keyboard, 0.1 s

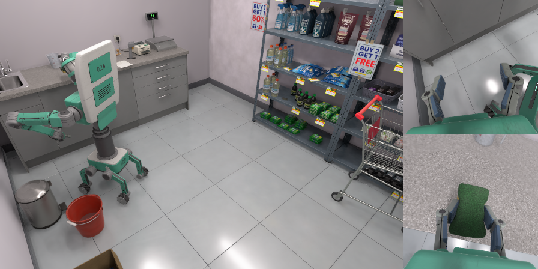R -1393 949 2519, -48 70 52, 73 0 68, 47. L -1292 1390 1935, -28 67 69, 93 0 38, 102. Base. Camera 1955, 0 57 82, 100 0 0

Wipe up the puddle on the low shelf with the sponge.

R> d6 s3 q1 x10
